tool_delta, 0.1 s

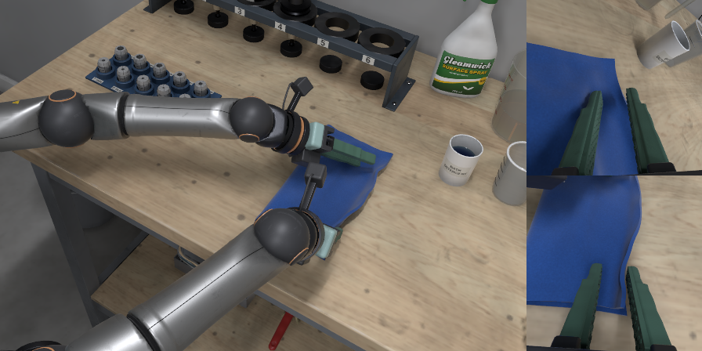R 131 691 523, 37 71 60, 87 -4 -49, 26. L 203 685 671, 85 51 16, 51 -70 -50, 26. Camera 720, 4 74 67, 100 -5 0

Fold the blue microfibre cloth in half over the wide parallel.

R501501499500500500509 L502505498500500500510
